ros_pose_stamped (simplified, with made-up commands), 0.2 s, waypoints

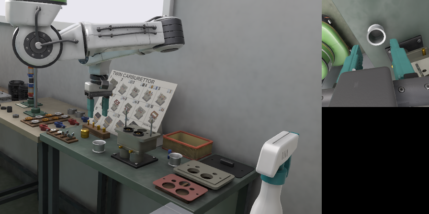R 690 196 950, 0 -1 -100, 97 -23 0, 49. Base. Camera -104 -782 1306, 75 62 -24, 65 -75 8
pose: {position: {x: 0.6896, y: 0.1956, z: 0.9504}, orientation: {x: 0.786, y: 0.619, z: -0.001, w: 0.002}}
gripper: {position: 0.0486}
base: {forward: 0.0000, left: 0.0000, turn_left: 0.000}

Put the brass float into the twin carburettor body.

pose: {position: {x: 0.7048, y: 0.2474, z: 0.9339}, orientation: {x: 0.788, y: 0.616, z: 0.000, w: -0.002}}
